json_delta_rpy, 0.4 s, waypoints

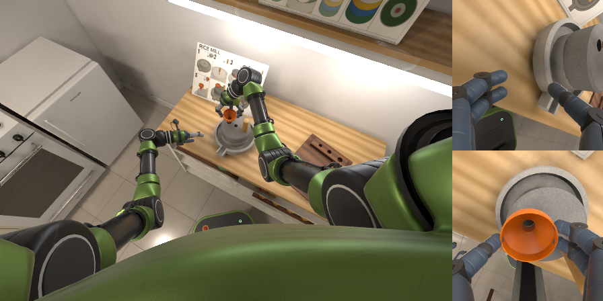R 610 -132 195, 0 1 -100, -10 -99 -1, 61, tips 0 -39 145, 12 40 147, -12 39 147. L 564 51 112, 27 -61 -74, -21 -79 57, 49, tips 0 34 145, 12 -33 146, -12 -33 147. Base. Camera 93 -12 947, 40 -8 -91, -20 -98 0

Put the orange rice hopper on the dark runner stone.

{"right": {"position": {"x": -0.4, "y": 1.1, "z": -9.5}, "grip": 0.37, "thumb": {"thumb_x": 0.0, "thumb_y": 4.9, "thumb_z": -0.6}, "index": {"index_x": 0.0, "index_y": -4.8, "index_z": -0.8}, "middle": {"middle_x": 0.0, "middle_y": -4.9, "middle_z": -0.9}}, "left": {"position": {"x": 0.0, "y": -0.2, "z": 0.0}, "thumb": {"thumb_x": 0.0, "thumb_y": 0.2, "thumb_z": 0.4}, "index": {"index_x": 0.0, "index_y": 0.2, "index_z": 0.1}, "middle": {"middle_x": 0.0, "middle_y": 0.2, "middle_z": 0.1}}, "base": {"forward": 0.5, "left": -0.2, "turn_left": 0.0}}
